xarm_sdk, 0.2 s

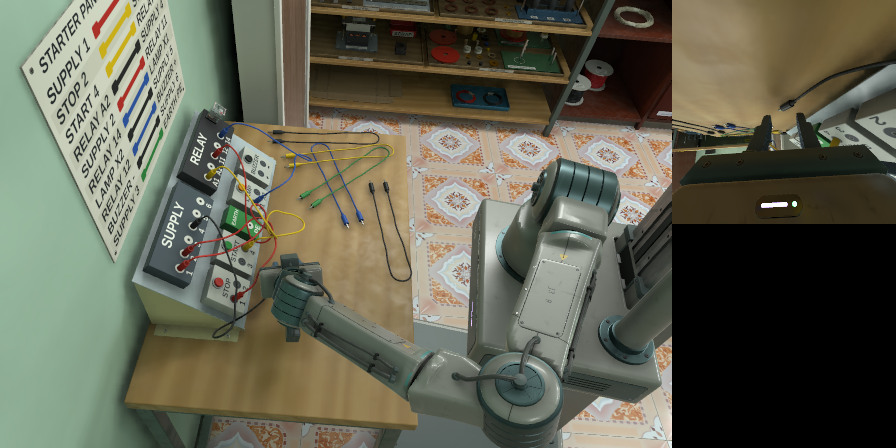R 534 83 837, 28 -71 -65, 93 36 0, 35. Base. Camera 366 653 1692, 9 -63 -77, -98 -20 6
arm.set_servo_cartesian([534.2, 83.5, 836.6, 179.8, 49.3, 111.1])
arm.set_gripper_position(270)
base.move(0.0, 0.0, 0.0)

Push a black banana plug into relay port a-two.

arm.set_servo_cartesian([535.3, 84.4, 836.3, 179.7, 49.3, 111.3])
base.move(0.1, 0.0, 0.0)
